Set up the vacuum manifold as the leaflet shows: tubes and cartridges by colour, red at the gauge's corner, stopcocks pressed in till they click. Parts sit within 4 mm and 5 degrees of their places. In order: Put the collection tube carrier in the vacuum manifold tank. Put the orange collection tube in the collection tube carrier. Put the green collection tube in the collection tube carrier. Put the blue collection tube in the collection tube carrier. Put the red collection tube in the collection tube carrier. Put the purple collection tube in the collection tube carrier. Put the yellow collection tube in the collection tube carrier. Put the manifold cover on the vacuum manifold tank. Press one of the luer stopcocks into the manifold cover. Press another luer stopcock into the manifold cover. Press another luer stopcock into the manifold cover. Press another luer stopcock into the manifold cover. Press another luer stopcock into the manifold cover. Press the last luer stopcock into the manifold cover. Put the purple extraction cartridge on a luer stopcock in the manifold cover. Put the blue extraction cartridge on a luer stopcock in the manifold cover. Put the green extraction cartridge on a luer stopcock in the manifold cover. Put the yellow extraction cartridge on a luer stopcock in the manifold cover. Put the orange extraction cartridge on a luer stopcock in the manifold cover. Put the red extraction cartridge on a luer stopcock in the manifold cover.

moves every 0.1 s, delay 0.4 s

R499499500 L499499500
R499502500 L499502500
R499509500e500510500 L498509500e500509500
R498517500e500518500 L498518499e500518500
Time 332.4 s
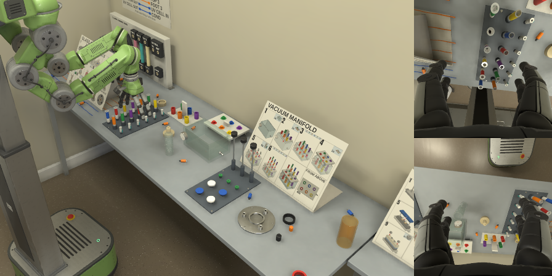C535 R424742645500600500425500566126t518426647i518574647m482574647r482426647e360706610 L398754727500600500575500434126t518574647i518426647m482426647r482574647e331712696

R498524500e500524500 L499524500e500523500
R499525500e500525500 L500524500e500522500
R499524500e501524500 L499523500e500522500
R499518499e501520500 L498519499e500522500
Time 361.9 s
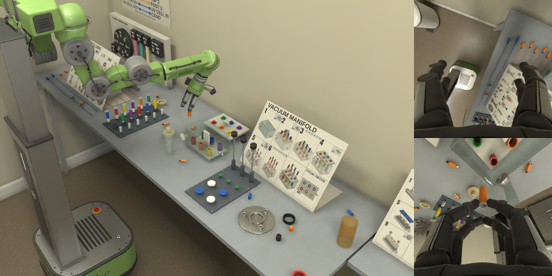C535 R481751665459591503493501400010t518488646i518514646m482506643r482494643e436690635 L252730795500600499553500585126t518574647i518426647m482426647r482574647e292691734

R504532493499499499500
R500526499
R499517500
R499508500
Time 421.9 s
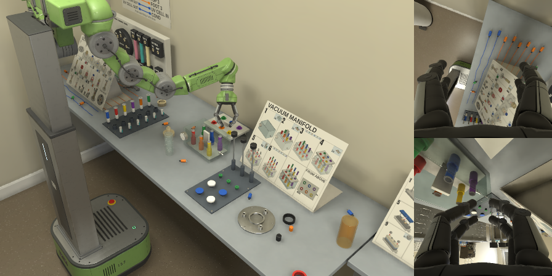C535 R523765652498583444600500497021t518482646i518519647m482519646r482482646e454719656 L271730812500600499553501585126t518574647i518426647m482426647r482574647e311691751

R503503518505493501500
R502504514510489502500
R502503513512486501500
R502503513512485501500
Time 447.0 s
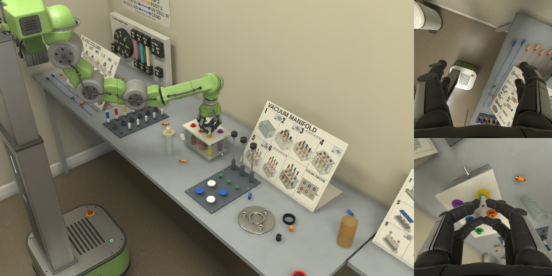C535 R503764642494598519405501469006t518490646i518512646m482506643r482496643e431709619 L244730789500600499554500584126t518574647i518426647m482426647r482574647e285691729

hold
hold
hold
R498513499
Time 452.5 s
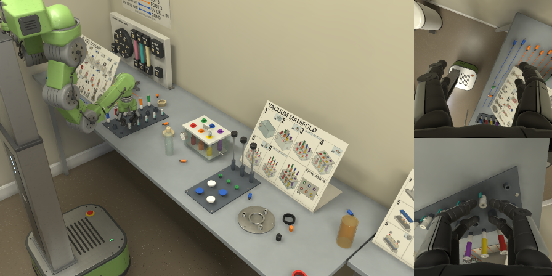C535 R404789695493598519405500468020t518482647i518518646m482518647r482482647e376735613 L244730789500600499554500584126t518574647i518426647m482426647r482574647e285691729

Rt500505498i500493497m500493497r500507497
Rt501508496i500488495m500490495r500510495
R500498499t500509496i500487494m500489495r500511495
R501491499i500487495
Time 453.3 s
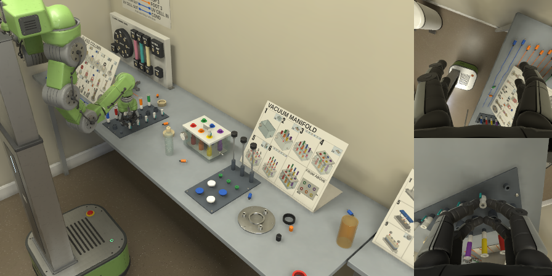C535 R405789694493598519405500468007t518489646i518512646m482506644r482494644e376735613 L244730789500600499554500584126t518574647i518426647m482426647r482574647e285691729

R550482495
R551484494
R551484493500501499500
R550484490
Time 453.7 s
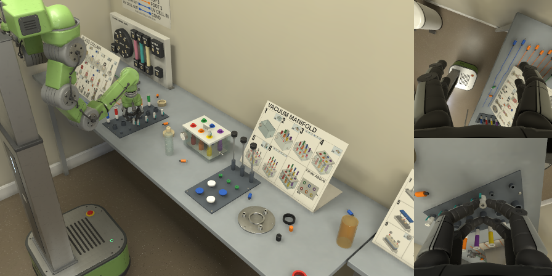C535 R416780693493598520405500468007t518489646i518512646m482506644r482494644e380732618 L244730789500600499554500584126t518574647i518426647m482426647r482574647e285691729

R548483487
R548482483499501500500
R547483480
R545483477
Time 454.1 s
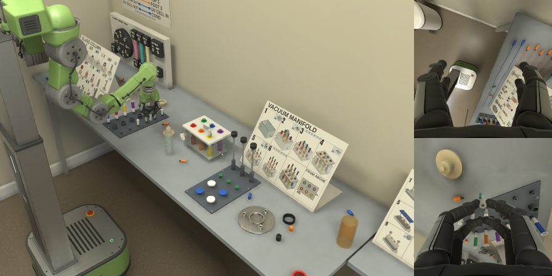C535 R437773691493598520405500469007t518489646i518512646m482506644r482494644e390728626 L244730789500600499554500584126t518574647i518426647m482426647r482574647e285691729

R543483474
R541483470
R540483467
R538484465
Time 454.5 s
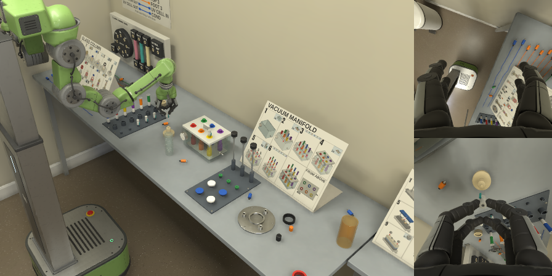C535 R455767685493598519405499469007t518489646i518512646m482506644r482494644e399724629 L244730789500600499554500584126t518574647i518426647m482426647r482574647e285691729

R537485463500501499500
R536488462
R535491464
R529500470
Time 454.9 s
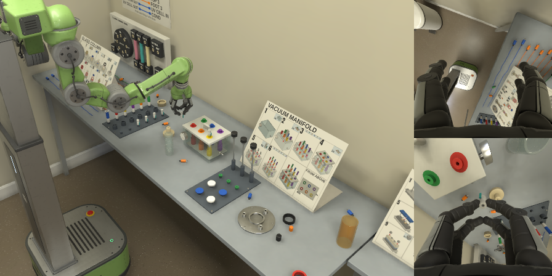C535 R475759672493598520405499469007t518489646i518512646m482506644r482494644e413716627 L244730789500600499554500584126t518574647i518426647m482426647r482574647e285691729

R520509478
R510513488
R503512496
R499507499
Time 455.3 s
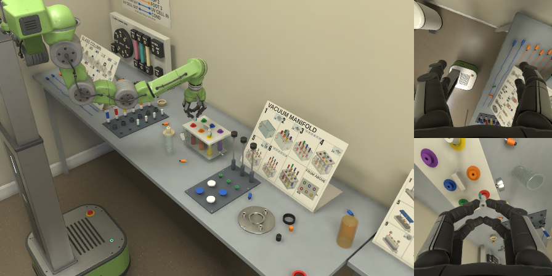C535 R490755657494598520405500470007t518489646i518512646m482506644r482494644e423710624 L244730789500600499554500584126t518574647i518426647m482426647r482574647e285691729

hold
hold
hold
hold
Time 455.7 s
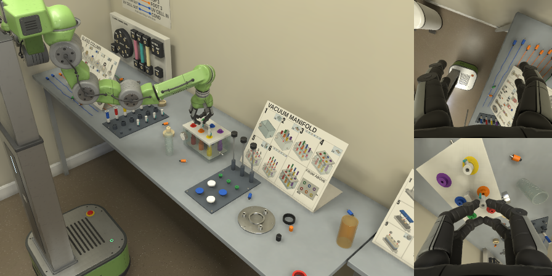C535 R495760653493598520405500470007t518489646i518512646m482506644r482494644e425712623 L245730789500600499554500584126t518574647i518426647m482426647r482574647e285691729

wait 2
R500500499
R500501499500499500500
R499504499
R499506498
R500506498
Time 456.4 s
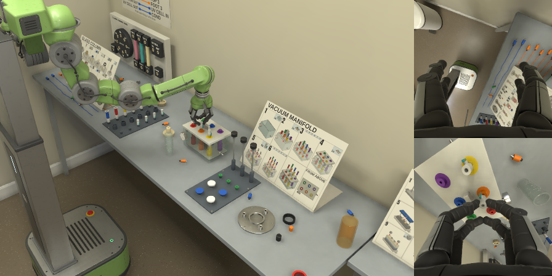C535 R494760653494598519405500470007t518489646i518512646m482506644r482494644e424712623 L244730789500600499554500584126t518574647i518426647m482426647r482574647e285691729

R500506499
hold
hold
R500504499t501512495i500482492m500488495r500512495
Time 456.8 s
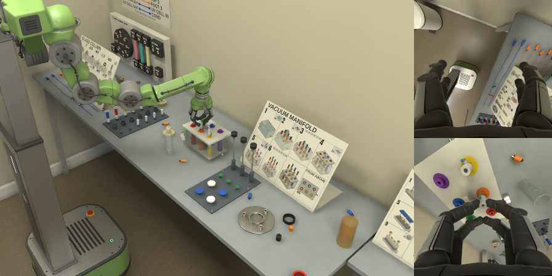C535 R494762653494598519405500469007t518489646i518512646m482506644r482494644e424713623 L244730789500600499554500584126t518574647i518426647m482426647r482574647e285691729

R500507499t501523488i500467481m500473484r500526484
R499510498t500534477i500454464m500460468r500539468
R499513498t500534476i500453462m500460466r500540466
R499516498t500534476i500453462m500460466r500541466
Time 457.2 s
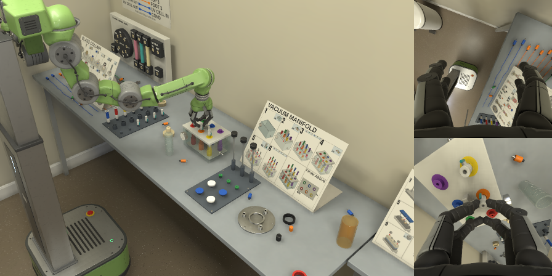C535 R494763653494598519405500470007t518489646i518512646m482506644r482494644e424713623 L244730789500600499554500584126t518574647i518426647m482426647r482574647e285691729

R499517498
R499517499r500540466
Ri500452463
hold
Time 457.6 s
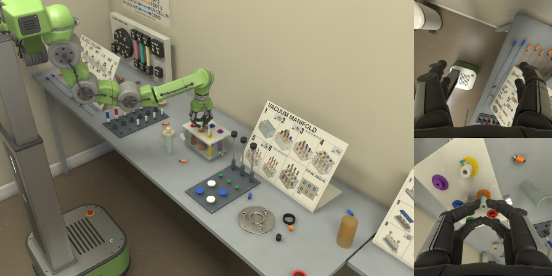C535 R494764653495598519405501470005t518491645i518512645m482504643r482495643e424713623 L244730789500600499554500584126t518574647i518426647m482426647r482574647e285691729

hold
R498508499t500518491i500471486m500477486r500523486
R498502499t500499500i500499500m500499500r500501500
R499502499i500501500m500501500r500499500
Rt500499500i500501500m500501500r500499500
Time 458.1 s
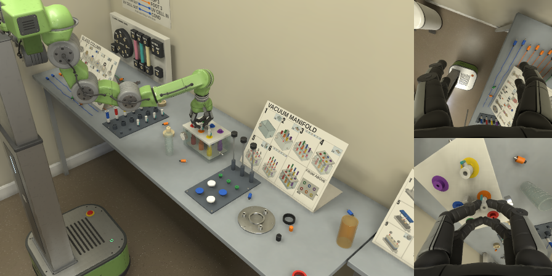C535 R495765653496598519405501470005t518492644i518513645m482504643r482495643e425714623 L244730789501600500554500584126t518574647i518426647m482426647r482574647e285691729

Rt500499499i500500499m500501499r500499499
R498500499t500498500i500501500m500501500r500499500
Rt500497500i500502500m500502500r500498500
R499498499i500502500m500502500r500498500
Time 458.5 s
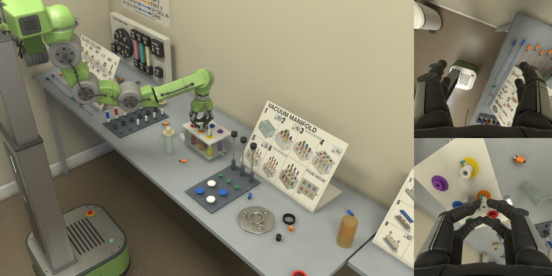C535 R495765653494598519405500469009t518490645i518515646m482506644r482493644e424713623 L245730789500600499554500584126t518574647i518426647m482426647r482574647e285691729

R500491499t500498500i500501500
R499481500t500500499i500499500
R492471503t500499500i500500501m500506501r500495501
R483468509t500498502i500501501m500507502r500493502
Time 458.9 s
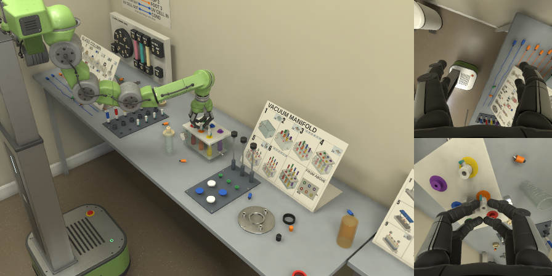C535 R494765653494598519405500469012t518487645i518516646m482508644r482492644e424714623 L244730789500600499554500584126t518574647i518426647m482426647r482574647e285691729

R471482517t500497502m500507502r500493502
R460500524500499501500t501497502m500505502r500495502
R455513526i500501500r500497501
R456515526m500502501
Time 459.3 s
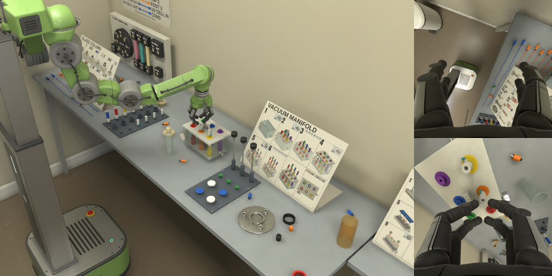C535 R493758654494598519405500470014t518486644i518516646m482510644r482490644e424711623 L245730789500600499554500584126t518574647i518426647m482426647r482574647e285691729

R456517526t500499500
R456517527m500501500
R457516526
R457516526r500499500
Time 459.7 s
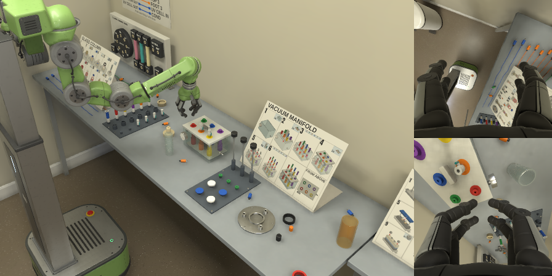C535 R476756665494598519405500469019t519483647i518518646m482517646r482483646e409717625 L244730789500600499554500584126t518574647i518426647m482426647r482574647e285691729

R456516526
R456516526
R457516525501499500500e478509496
R457516525e480507496
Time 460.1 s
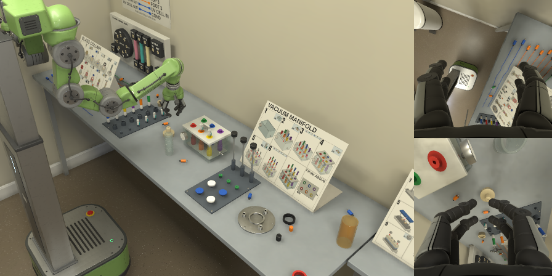C535 R457763676494598519405500469020t519482647i518518646m482518647r482482646e397724625 L244730789500600499554500584126t518574647i518426647m482426647r482574647e285691729

R457515526
R457516526
R457518525
R460520524
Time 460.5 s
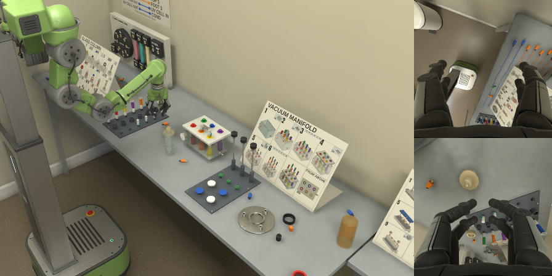C535 R439770687494598519405500468020t519482646i518518646m482518646r482481646e388728624 L244730789500600499554500584126t518574647i518426647m482426647r482574647e285691729

R471525517
R483529509
R493525503
R499516500
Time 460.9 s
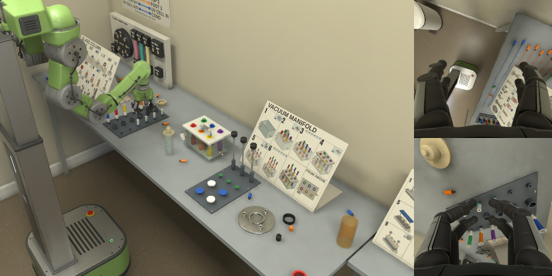C535 R420778699494598519405500468020t519482646i518518646m482518646r482481646e383732624 L244730789500600499554500584126t518574647i518426647m482426647r482574647e285691729

R500507499
R500502498
hold
hold
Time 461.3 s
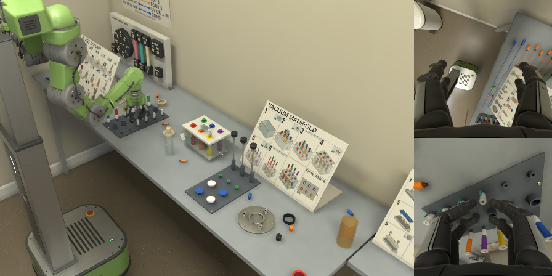C535 R414788703494598519405500468020t519482646i518518646m482518646r482481646e381734623 L244730789500600499554500584126t518574647i518426647m482426647r482574647e285691729

hold
hold
hold
Rt500505500i500495500m500495500r500504500
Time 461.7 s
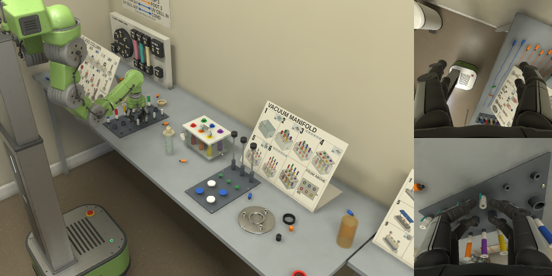C535 R414790703494598519405500468020t519482646i518518646m482518646r482481646e381734623 L244730789500600499554500584126t518574647i518426647m482426647r482574647e285691729

R500498499
Rt500505500r500504500
Rt500505500i500495500m500495500r500504500
Rt500504500i500495500m500495500r500504500
Rt499500500i500499500r500504500
Rt500502499i500497498m500498499r500502499
R500499498t500506497i500492496m500494497r500505497
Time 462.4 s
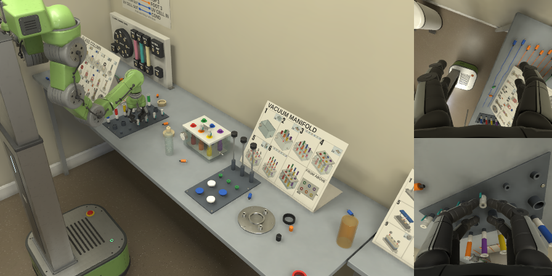C535 R414789703494598519405500468011t519487647i518514647m482514647r482485646e381734623 L244730789500600499554500584126t518574647i518426647m482426647r482574647e285691729

R501491498t500510496i500487495m500490495r500510496
R505483496t500510496i500487495m500490495r500510496
R519478489i500487495
R533478481i500486494
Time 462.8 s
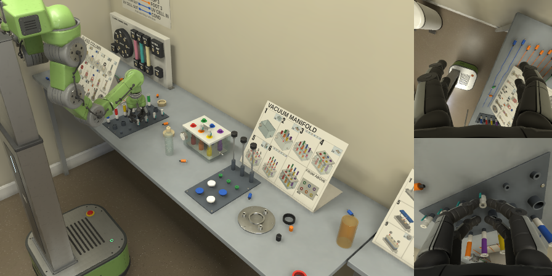C535 R414789703494598519405500468010t518487647i518513647m482510646r482489646e381734623 L244730789500600499554500584126t518574647i518426647m482426647r482574647e285691729

R541478476
R543480475500501500500
R544481475
R544482475
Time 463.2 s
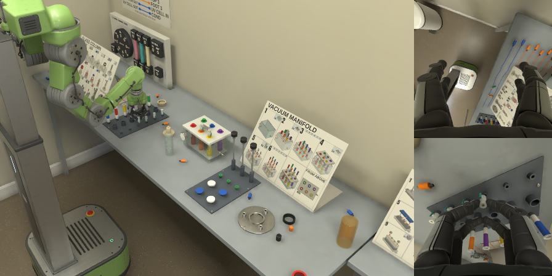C535 R419782700494598520405500468007t518489646i518512646m482505644r482493644e383732623 L244730789500600499554500584126t518574647i518426647m482426647r482574647e285691729

R544482475
R544481475499501500500
R544482475
R543483475
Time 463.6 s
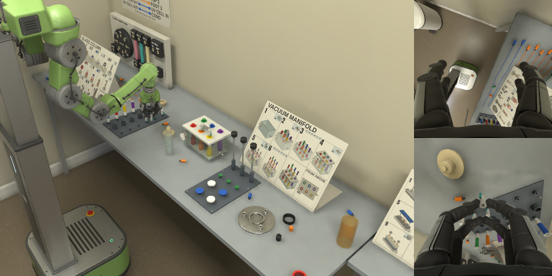C535 R438774690493598520405500469007t518489646i518512646m482505644r482493644e389729624 L244730789500600499554500584126t518574647i518426647m482426647r482574647e285691729

R544482475499500499500
R543482474
R543483475500501499500
R543485475
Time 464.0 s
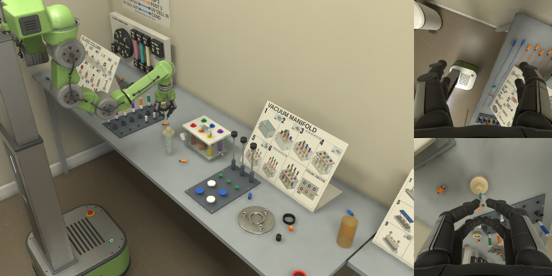C535 R456766680493598520405499470007t518489646i518512646m482505644r482493644e400724626 L244730789500600499554500584126t518574647i518426647m482426647r482574647e285691729

R536491479
R528496483
R515504490
R505509496
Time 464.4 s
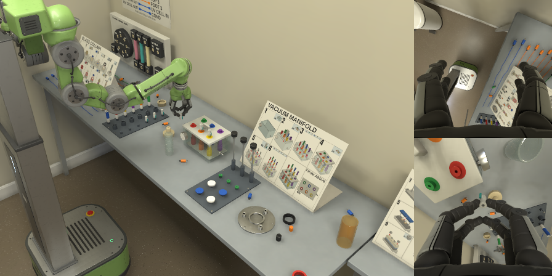C535 R475759670494598519405500470007t518489646i518512646m482505644r482493644e413717627 L244730789500600499554500584126t518574647i518426647m482426647r482574647e285691729

R499507499
hold
R499500499
hold
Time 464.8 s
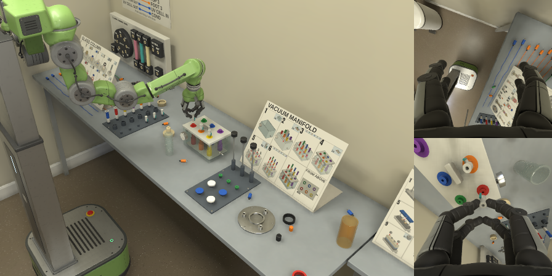C535 R485758665494598519405500470007t518489646i518512646m482505644r482493644e418714626 L245730789500600499554500584126t518574647i518426647m482426647r482574647e285691729

hold
hold
hold
Ri499487495
